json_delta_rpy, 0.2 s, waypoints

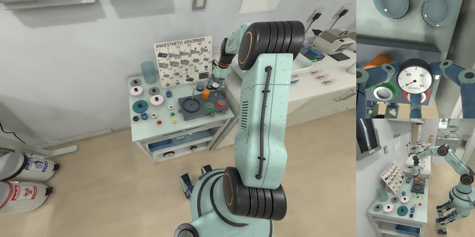R 516 -257 114, 0 1 -100, -47 -88 -1, 44, tips 0 -31 145, 25 15 145, -25 15 145. Base. Head -20 59. Camera 37 187 681, 49 -18 -86, -34 -94 0

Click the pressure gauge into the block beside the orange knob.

{"arm": {"position": {"x": -18.2, "y": -11.5, "z": -16.0}, "rotation": {"roll": -0.3, "pitch": 0.6, "yaw": -2.0}, "grip": 0.20, "thumb": {"thumb_x": 0.0, "thumb_y": 29.0, "thumb_z": -13.9}, "index": {"index_x": -34.9, "index_y": -20.6, "index_z": -22.7}, "middle": {"middle_x": 34.2, "middle_y": -20.8, "middle_z": -22.0}}}
